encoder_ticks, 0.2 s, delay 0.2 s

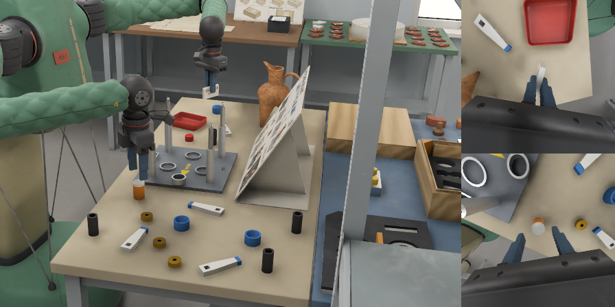R joints 80 76 -80 128 88 -91 1, 583 -391 81, 0 1 -100, 77 -64 0, 54. L joints 94 60 -92 133 91 -89 137, 562 228 108, 0 0 -100, -90 44 0, 9. Torso joints 535. Camera 1192 -1593 752, -26 87 -42, 95 30 3
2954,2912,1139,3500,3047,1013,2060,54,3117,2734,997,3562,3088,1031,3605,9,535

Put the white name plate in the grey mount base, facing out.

2958,2912,1143,3501,3052,1007,2060,54,3150,2657,1008,3612,3130,1025,3449,0,530
